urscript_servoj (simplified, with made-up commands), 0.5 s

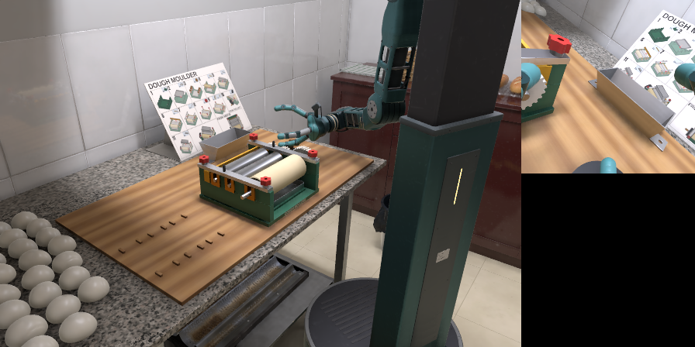R joints 12 -1 75 81 -112 -11, 390 182 134, 46 88 -10, 88 -47 -8, 132, tips 0 -75 153, 64 37 153, -64 37 153. Torso joints 715. Base. Camera -788 871 644, 80 -41 -44, -47 -89 -1
servoj([0.2024, -0.0134, 1.3011, 1.4196, -1.9625, -0.1939])
rq_move(27)
set_thumb([0.000, -0.075, 0.153])
set_index([0.064, 0.037, 0.153])
set_middle([-0.064, 0.037, 0.153])
set_torso([0.715])
set_base([0.000, 0.000, 0.0000])

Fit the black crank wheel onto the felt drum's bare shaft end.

servoj([0.2194, 0.0242, 1.3530, 1.6184, -1.8965, 0.6336])
set_thumb([0.000, -0.074, 0.152])
set_middle([-0.065, 0.037, 0.153])
set_base([0.000, 0.000, -0.0004])
